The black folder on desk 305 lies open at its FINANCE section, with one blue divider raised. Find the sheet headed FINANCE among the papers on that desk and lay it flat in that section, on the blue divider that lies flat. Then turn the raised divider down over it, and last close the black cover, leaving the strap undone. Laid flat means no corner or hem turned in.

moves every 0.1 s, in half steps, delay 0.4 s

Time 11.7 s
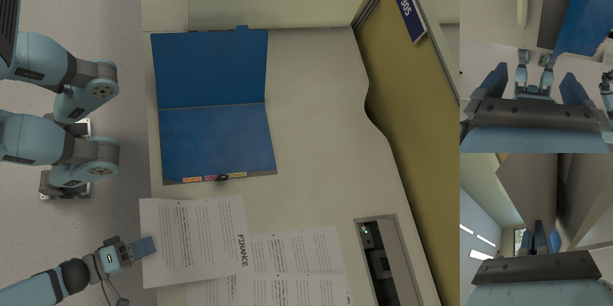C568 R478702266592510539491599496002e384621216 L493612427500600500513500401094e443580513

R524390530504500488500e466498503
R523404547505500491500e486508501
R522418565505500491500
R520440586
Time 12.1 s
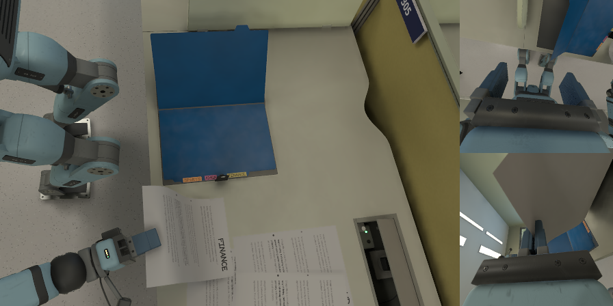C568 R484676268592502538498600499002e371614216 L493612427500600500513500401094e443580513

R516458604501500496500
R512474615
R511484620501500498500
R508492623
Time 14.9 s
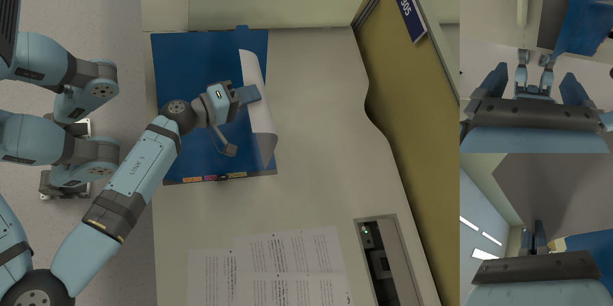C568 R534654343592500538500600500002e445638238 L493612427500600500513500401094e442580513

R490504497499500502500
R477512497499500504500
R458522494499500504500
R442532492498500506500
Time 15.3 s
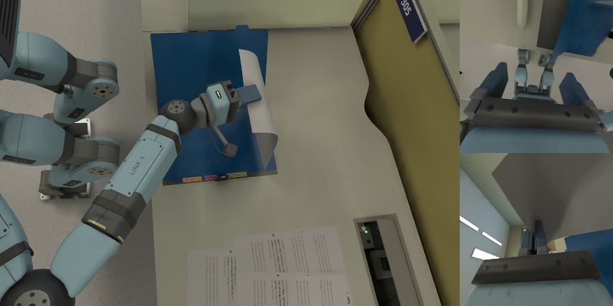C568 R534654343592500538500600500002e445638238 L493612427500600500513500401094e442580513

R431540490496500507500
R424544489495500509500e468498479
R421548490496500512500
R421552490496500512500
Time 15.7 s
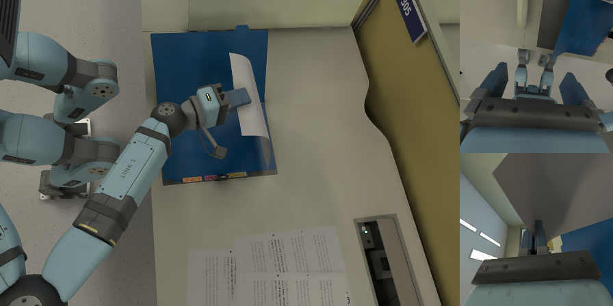C568 R527658342592503538497600499002e442639237 L493612427500600500513500401094e443580513

R422558488494500513500
R426564489494500513500
R434572493495500516500
R441576493492498519500e487508494
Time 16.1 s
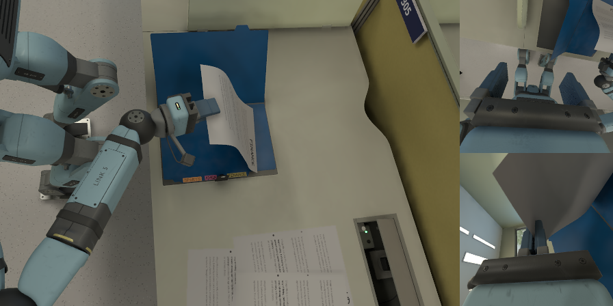C568 R510668340592511538489599496002e435639232 L493612427500600500513500401094e443580513

R451580494491498521500e494510501
R462584492489500522500e501516506
R474586494489500522500e509514508
R484582497491500524500
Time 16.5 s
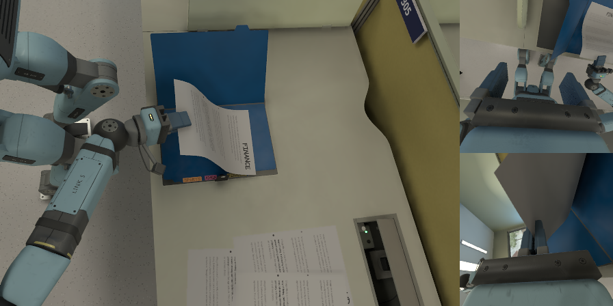C568 R496681338590521537480598492002e428642229 L493612427500600500513500401094e443580513

R494574501492500519500
R503562500493500515500
R507548501497500510500
R507536501
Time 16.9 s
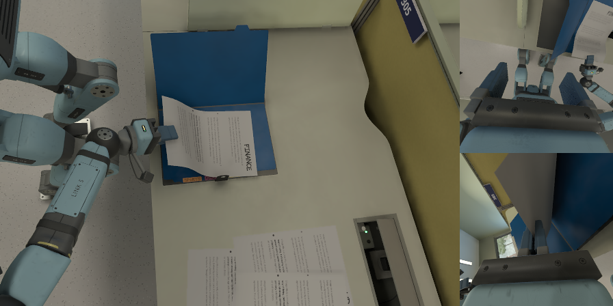C568 R486701337584540535463591484002e428645229 L493612427500600500513500401094e442580513

R504524501499500502500
R504512501
R503506500
hold
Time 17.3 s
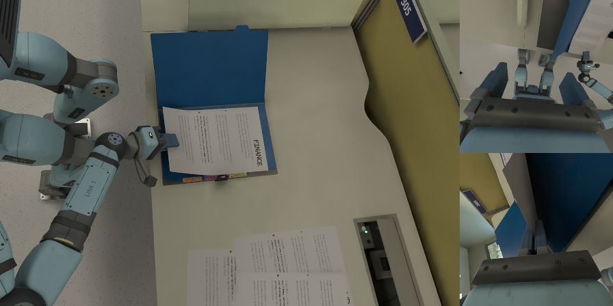C568 R487714337580550533454587481002e432649232 L493612427500600500513500401094e443580513

hold
hold
R500498500500500500524
hold
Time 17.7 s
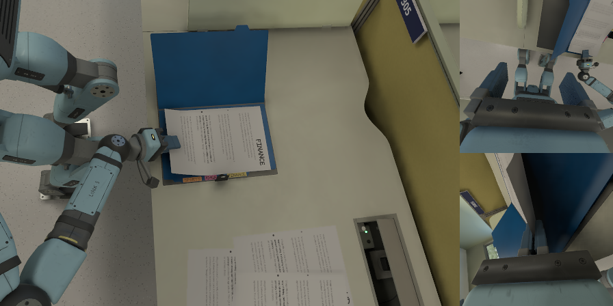C568 R488717337580550533454587481002e432650233 L493612427500600500513500401094e442580513

R500500500
hold
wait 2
R496500499
R490500500
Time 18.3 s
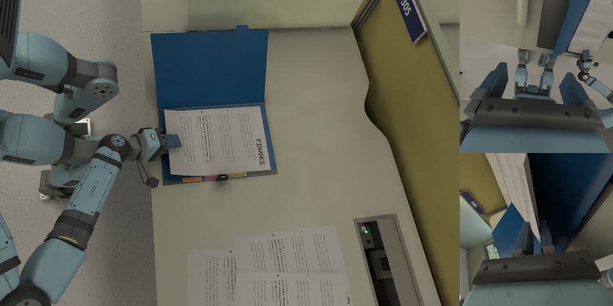C568 R488716337580550533454587481025e432650233 L493612427500600500513500401094e443580513

R478500498
R465500495
R452498492e483494489
R444492493
R443486497494498498500
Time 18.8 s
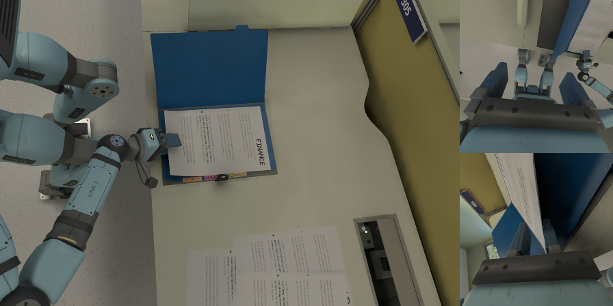C568 R487716337580550533454587481026e432651233 L493612427500600500513500401094e443580513

R447484505484496495500
R458482520474492491503
R477482535462486487500
R490484544453484482500e563528546
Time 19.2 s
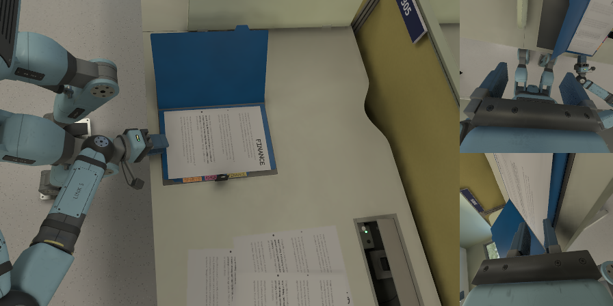C568 R478716336580550533454587481026e428650230 L493612427500600500513500401094e443580513

R492484548450482480500e571530558
R494486549448482481500e572530564
R496484549446484481500e571530571
R496482549447484480504e569526577
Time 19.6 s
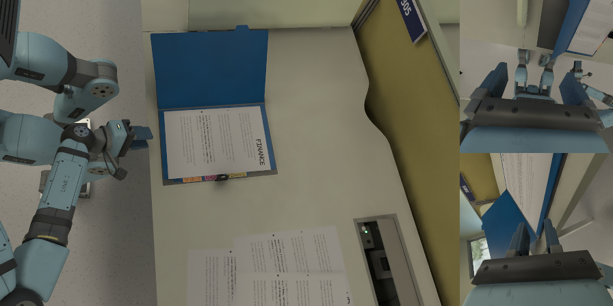C568 R468712340581551529461584461029e431653233 L493612427500600500513500401094e443580513

R494484549448482481500e566518580
R495484550448482481505e565514584
R496482549447482480500e563508587
R496482549447482480500e559502589
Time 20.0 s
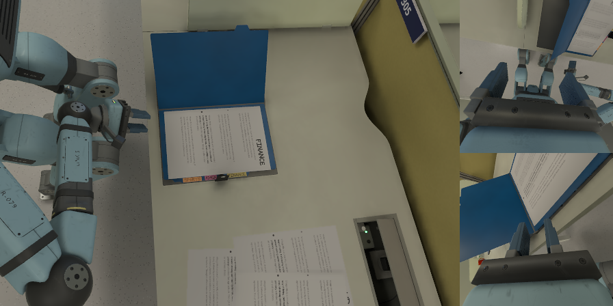C568 R466708350585548520480565426029e447659247 L493612427500600500513500401094e442580512

R495482550448482481500e555496591
R495482550447484483503e540506584
R495482550447484483500e518528566
R492484551448482481500e502542551
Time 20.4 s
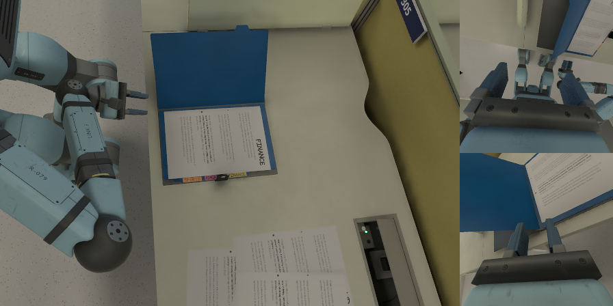C568 R465705360589543514497536407034e462662265 L493612427500600500513500401094e443580513

R494482549448482481500e496544546
R494482549448482481503e496538543
R495484547451484481500e498532540
R497486539460486486500e498524532
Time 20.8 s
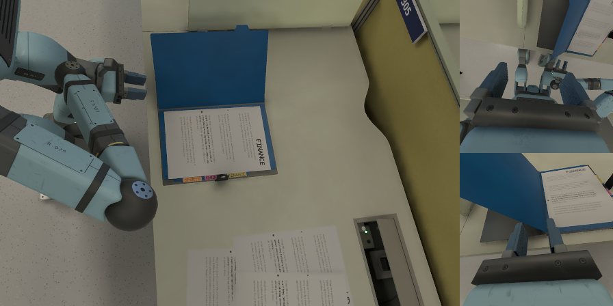C568 R465701371593535510513495401037e470665283 L493612427500600500513500401094e443580512

R497492526472490490500e493522518
R499494514485494493500e492516506
Re496506502
R499500502
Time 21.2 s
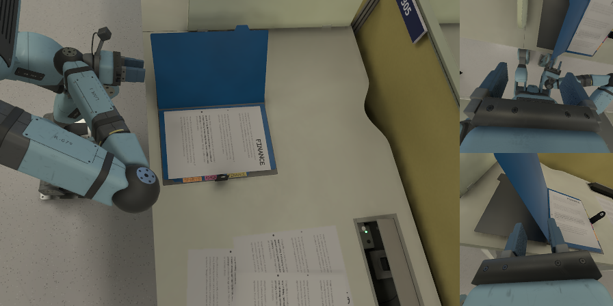C568 R463697382596525511522455413040e470673293 L493612427500600500513500401094e443580513

hold
hold
R509500502500500500497e495506491
R520500504500500500488e490508484
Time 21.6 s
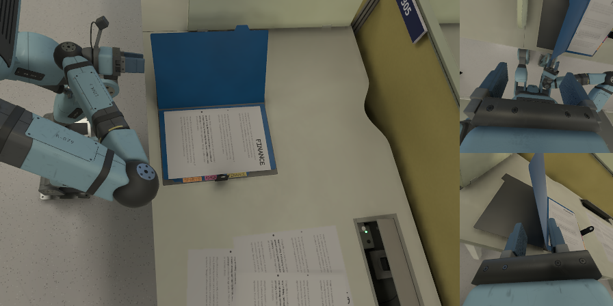C568 R463695387597521513523439424040e469676295 L493612427500600500513500401094e442580513

R533500504e488510477
R543500504500500500489e484512472
R545496495507502501500e487504469
R541488487519504502500e491494464
R530480470533506504500
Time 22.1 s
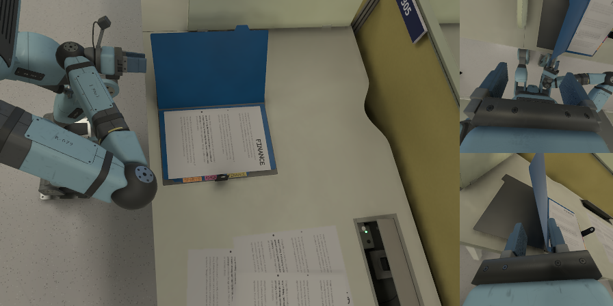C568 R464695387597521513523439424040e467677294 L493612427500600500513500401094e443580513

R518474453546508507500
R514474439555512509500
R512478432561514508500
R508486429561514508500
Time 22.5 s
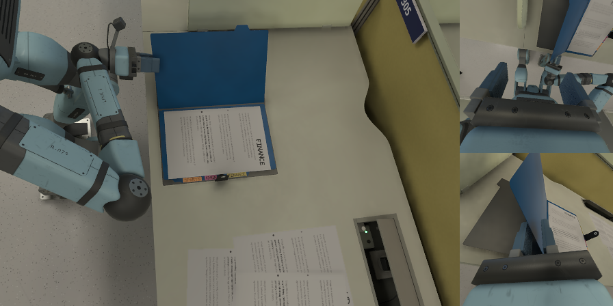C568 R474694387597521512522444420020e465678287 L493612427500600500513500401094e443580513

R510492428561512508500
R511496426561512508500e440482415
R511500424561514508500e439474417
R511506424561514508500e434472420
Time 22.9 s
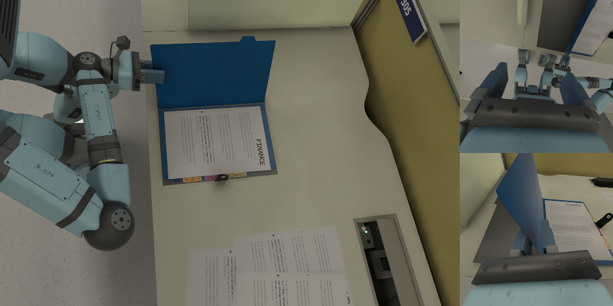C568 R478689374597521513517482403020e456678271 L493612427500600500513500401094e443580513

R511514424559514510500e433466424
R509526422558516514500
R509536425559516517500
R509548435559516520500
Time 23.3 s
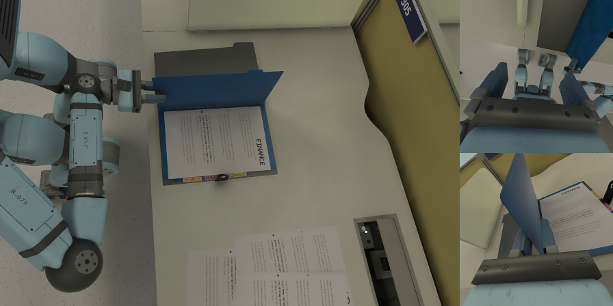C568 R480688358597521513507529404020e442675252 L493612427500600500513500401094e443580513

R508558442558518521500
R505566453553518520500
R505566463550518518500
R503560471543516517500
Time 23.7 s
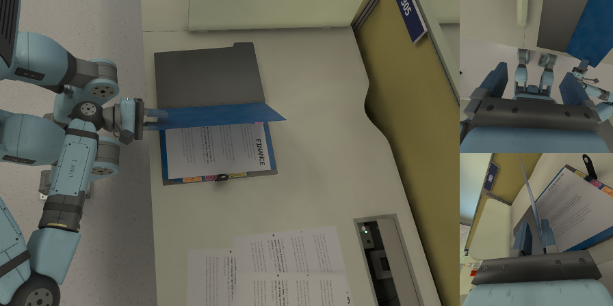C568 R482693341596525512492568427020e427667236 L493612427500600500513500401094e443580513

R498552480535514513500e490502497
R489540486525510510500
R479528491516508508500
R466514498505502504500
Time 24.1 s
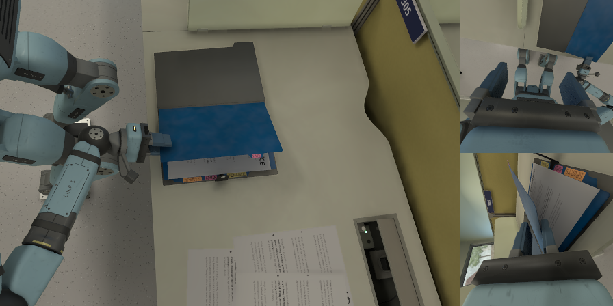C568 R483707330593534512473589463020e418664230 L493612427500600500513500401094e443580513

R459502506490496500500
R463498527467484496500
R472494550444474493500
R482492570422464491500
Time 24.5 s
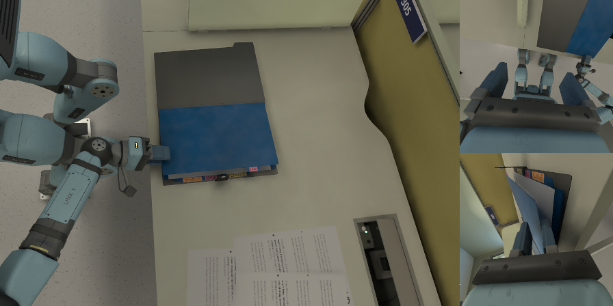C568 R481716326591539512463592484020e415664229 L493612427500600500513500401094e442580513

R486492584407458491503e567548557
R486490590402456490500e580546570
R486490590402454490500e583540578
R489490589401454492500e587534584
